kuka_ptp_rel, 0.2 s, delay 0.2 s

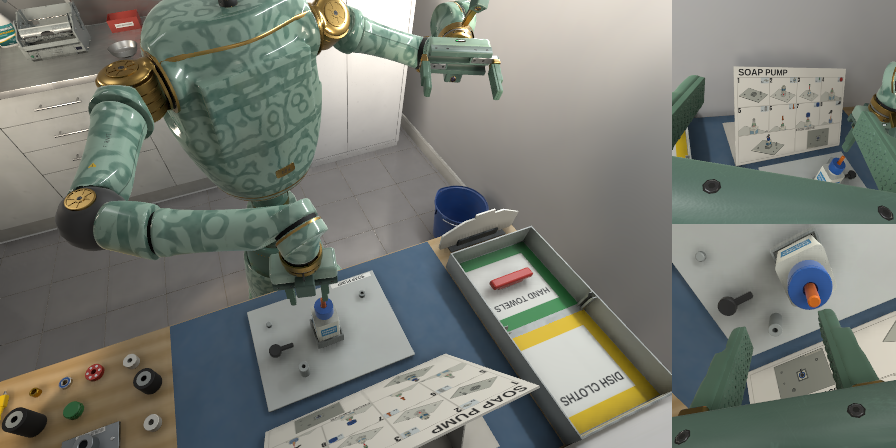R joints 89 36 -92 91 119 -103 120, 497 -184 1060, 0 0 -100, 54 84 0, 50. L joints 42 57 -14 127 -117 54 -7, 486 196 1335, 70 -70 -15, -71 -71 4, 110. Torso joints 433. Base. Camera 796 -340 1670, -51 39 -77, 64 77 -3

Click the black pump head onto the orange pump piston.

R: PTP_REL {A1 -4.98, A2 2.93, A3 2.85, A4 1.07, A5 -4.21, A6 1.09, A7 -21.02}
L: PTP_REL {A1 -0.04, A2 0.03, A3 0.05, A4 0.06, A5 0.00, A6 -0.01, A7 0.04}
